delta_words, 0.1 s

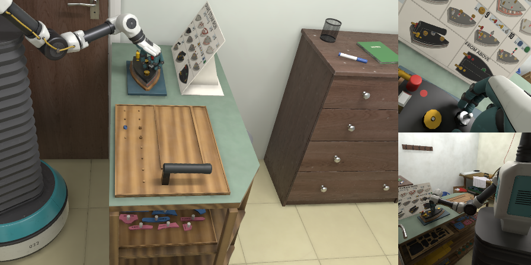R -93 909 1604, 0 100 1, 100 0 6, 32, tips 15 23 124, 23 70 125, 6 70 125, -10 40 65, -21 39 59. Base. Camera 979, 8 61 79, 99 -13 0

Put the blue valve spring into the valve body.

R up 10t500500500i501500500m500500500r500500501l500500500 B500500500
